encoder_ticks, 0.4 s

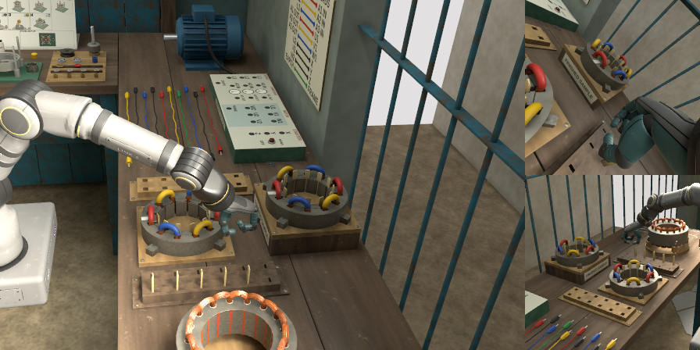R joints 29 28 7 82 26 43 -50, 577 -148 907, 0 1 -100, 98 20 0, 5, tips 14 26 90, 15 53 91, 5 36 62. Torso joints 429. Base. Camera 373 -1055 1637, 22 82 -53, 97 -21 7
2378,2363,2128,2980,2347,2532,1475,5,14,26,90,15,53,91,5,36,62,429,0,0,2048

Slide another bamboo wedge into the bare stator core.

2373,2429,2071,2911,2325,2497,1569,5,14,26,90,14,52,91,5,37,63,429,0,0,2048
